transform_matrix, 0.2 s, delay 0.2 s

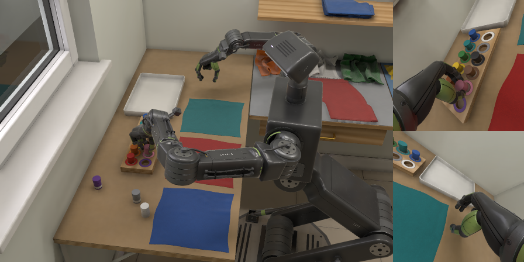R 395 -374 124, 1 0 -100, 100 -9 1, 43, tips 15 18 124, 24 76 125, 7 76 125, -10 40 66, -22 39 59. L 537 59 60, 0 0 -100, -83 55 0, 21, tips 15 -26 124, 24 -63 126, 6 -62 125, -10 -43 56, -22 -42 51. Base. Camera 52 1250 1141, 19 -76 -62, -97 -23 -1
right matrix: 0.094 0.996 0.010 0.395 0.996 -0.094 0.002 -0.374 0.003 0.010 -1.000 0.124; gripper: 0.043; thumb: 0.015 0.018 0.124; index: 0.024 0.076 0.125; middle: 0.007 0.076 0.125; ring: -0.010 0.040 0.066; little: -0.022 0.039 0.059
left matrix: -0.554 -0.832 -0.004 0.537 -0.832 0.554 -0.004 0.059 0.006 0.001 -1.000 0.060; gripper: 0.021; thumb: 0.015 -0.026 0.124; index: 0.024 -0.063 0.126; middle: 0.006 -0.062 0.125; ring: -0.010 -0.043 0.056; little: -0.022 -0.042 0.051
base: 0.000 0.000 0.000

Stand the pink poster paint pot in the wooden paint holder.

right matrix: 0.094 0.996 0.012 0.395 0.996 -0.094 0.002 -0.374 0.003 0.011 -1.000 0.124; gripper: 0.044; ring: -0.010 0.041 0.065; little: -0.021 0.039 0.059
left matrix: -0.554 -0.832 -0.004 0.537 -0.832 0.554 -0.005 0.059 0.006 0.001 -1.000 0.055; gripper: 0.007; thumb: 0.016 -0.041 0.120; index: 0.022 -0.054 0.123; middle: 0.006 -0.056 0.123; ring: -0.011 -0.043 0.056; little: -0.021 -0.041 0.051
